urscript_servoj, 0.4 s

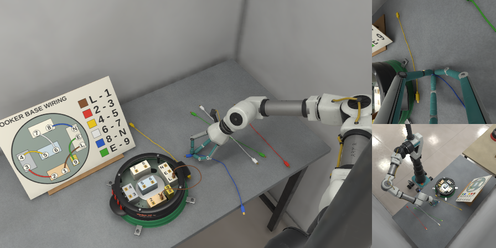R joints 93 62 -119 91 -72 35 -32, 603 -235 13, 33 38 -86, -56 -65 -50, 6, tips 0 -10 199, 8 4 199, -9 3 199. Torso joints 360. Base. Camera -43 218 1127, 54 -34 -77, -52 -85 1
servoj([1.6183, 1.0735, -2.0708, 1.5839, -1.2634, 0.6054, -0.5625])
rq_move(246)
set_thumb([0.000, -0.010, 0.199])
set_index([0.008, 0.004, 0.199])
set_middle([-0.009, 0.003, 0.199])
set_torso([0.360])
set_base([0.000, 0.000, 0.0000])

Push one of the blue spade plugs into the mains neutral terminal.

servoj([1.7300, 1.0414, -2.1741, 1.6392, -1.5791, 0.5530, 0.0732])
rq_move(240)
set_index([0.011, 0.007, 0.200])
set_middle([-0.009, 0.008, 0.200])
set_base([0.000, 0.000, -0.0001])
